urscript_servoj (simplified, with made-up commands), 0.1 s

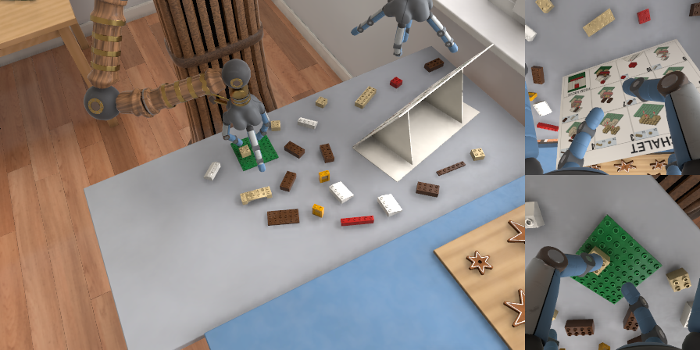R joints 66 37 -120 127 33 -104 -14, 387 -82 57, 0 1 -100, 11 99 1, 44, tips 0 -32 178, 146 0 158, 0 32 179, -145 0 158. L joints 86 77 -93 132 78 -97 -4, 475 411 294, 0 0 -100, -66 75 0, 44, tips 0 32 178, 143 0 160, 0 -32 179, -146 0 158. Torso joints 425. Base. Camera 1342 -357 1197, -56 18 -81, 42 90 -9
right: servoj([1.1499, 0.6511, -2.0957, 2.2245, 0.5722, -1.8074, -0.2512])
right: rq_move(198)
right: set_thumb([0.000, -0.032, 0.178])
right: set_index([0.146, 0.000, 0.158])
right: set_middle([0.000, 0.032, 0.179])
right: set_ring([-0.145, 0.000, 0.158])
left: servoj([1.5004, 1.3417, -1.6196, 2.2953, 1.3584, -1.6845, -0.0650])
left: rq_move(197)
left: set_thumb([0.000, 0.032, 0.178])
left: set_index([0.143, 0.000, 0.160])
left: set_middle([0.000, -0.032, 0.179])
left: set_ring([-0.146, 0.000, 0.158])
set_torso([0.425])
set_base([0.000, 0.000, 0.0000])

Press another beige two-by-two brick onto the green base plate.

right: servoj([1.0028, 0.6111, -2.0626, 2.2085, 0.5530, -1.8363, -0.0218])
right: rq_move(197)
right: set_ring([-0.146, 0.000, 0.157])
left: set_index([0.147, 0.000, 0.157])
left: set_ring([-0.146, 0.000, 0.157])
set_base([0.000, 0.000, -0.0001])
